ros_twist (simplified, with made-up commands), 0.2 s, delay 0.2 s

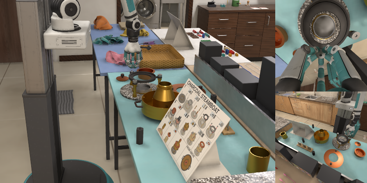R 412 238 165, 1 -1 -100, -95 -31 -1, 21, tips 0 -19 147, 17 -5 147, 10 15 147, -11 16 147, -19 -6 146. Base. Camera 325 -1762 847, 5 92 -39, 100 -5 2

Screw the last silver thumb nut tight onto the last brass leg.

twist: {linear: {x: -0.006, y: 0.056, z: -0.074}, angular: {x: 0.01, y: 0.01, z: 0.13}}
gripper: {position: 0.007}
thumb: {thumb_x: 0.000, thumb_y: 0.000, thumb_z: 0.000}
index: {index_x: 0.000, index_y: 0.000, index_z: 0.000}
middle: {middle_x: 0.000, middle_y: 0.000, middle_z: 0.000}
ring: {ring_x: 0.000, ring_y: 0.000, ring_z: 0.000}
little: {little_x: 0.000, little_y: 0.000, little_z: 0.000}
cmd_vel: {linear: {x: 0.000, y: 0.000}, angular: {z: 0.00}}
